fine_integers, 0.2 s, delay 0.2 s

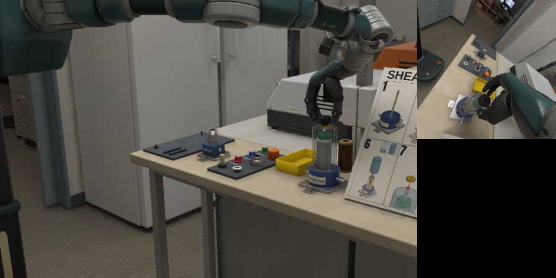R 506 -452 163, 0 0 -100, 15 99 0, 38, tips 15 20 124, 24 73 125, 6 73 125, -10 41 66, -21 39 60. Base. Camera -475 -1179 462, 63 72 -27, 74 -67 -4
50633,-45230,16265,2359,31302,-33,3812,1528,2016,12444,2392,7319,12531,620,7337,12543,-966,4064,6604,-2106,3873,5999,0,0,0

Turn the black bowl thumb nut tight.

50751,-45152,16172,-11517,29213,-59,3843,1593,1961,12416,2404,7382,12528,619,7338,12498,-1011,4074,6573,-2074,3869,5989,-7,2,-4
